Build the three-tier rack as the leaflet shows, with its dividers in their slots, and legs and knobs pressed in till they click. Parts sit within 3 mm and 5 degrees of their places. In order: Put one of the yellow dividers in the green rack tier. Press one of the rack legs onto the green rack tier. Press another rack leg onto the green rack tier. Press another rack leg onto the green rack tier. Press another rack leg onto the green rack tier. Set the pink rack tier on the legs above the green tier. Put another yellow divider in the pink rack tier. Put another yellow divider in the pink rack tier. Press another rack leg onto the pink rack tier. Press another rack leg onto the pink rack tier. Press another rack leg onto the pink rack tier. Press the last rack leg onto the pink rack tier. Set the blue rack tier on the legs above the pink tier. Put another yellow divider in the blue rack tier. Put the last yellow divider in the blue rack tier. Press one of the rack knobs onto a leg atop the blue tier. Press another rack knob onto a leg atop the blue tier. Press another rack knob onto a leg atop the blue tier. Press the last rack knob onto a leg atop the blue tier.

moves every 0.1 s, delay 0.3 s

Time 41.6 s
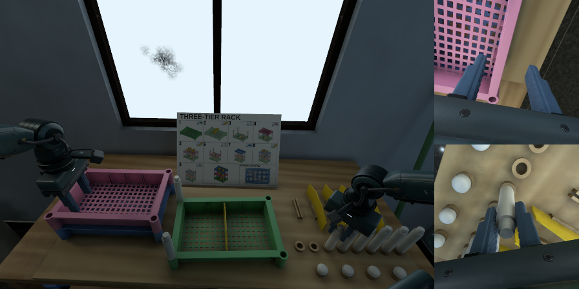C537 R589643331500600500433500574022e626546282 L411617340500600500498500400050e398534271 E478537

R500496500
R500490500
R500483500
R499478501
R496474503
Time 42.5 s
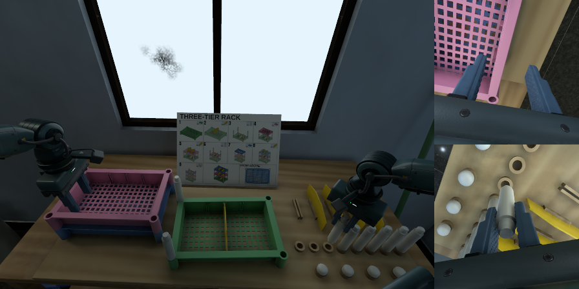C537 R587630333500600500433500574022e627545278 L411617340500600500498500400050e398534271 E478537

R461494537
R460494537e471494547
R460494537e468493544
R462495536e466495538
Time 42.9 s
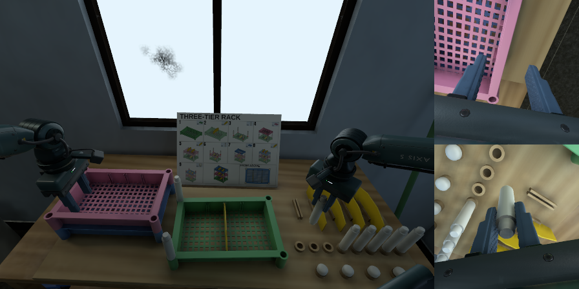C537 R572625347500600500433501574022e619545295 L411617340500600500498500400050e398534271 E478537

R465496533e466498533
R473496526e473499524
R482497517e481499515
R491498508
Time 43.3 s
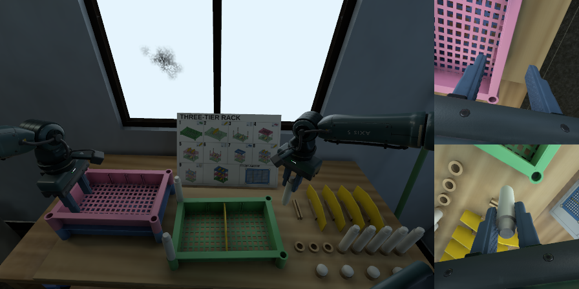C537 R555623363500600500433500574022e604543313 L411617340500600500498500400050e398535271 E478537

hold
R500500501
hold
R500501500
